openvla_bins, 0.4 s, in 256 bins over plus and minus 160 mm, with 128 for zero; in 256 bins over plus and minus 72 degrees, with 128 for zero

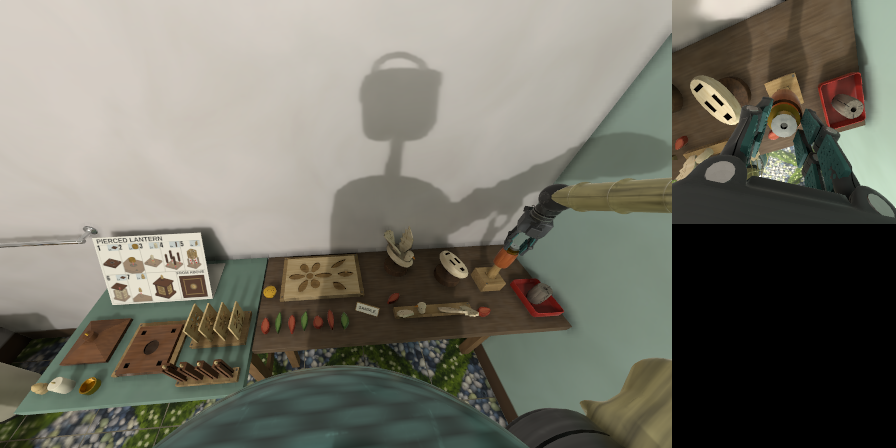R 692 83 863, 0 71 70, 84 38 -38, 40. Camera 917, 0 -73 -69

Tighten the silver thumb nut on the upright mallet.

129 128 129 128 157 155 38
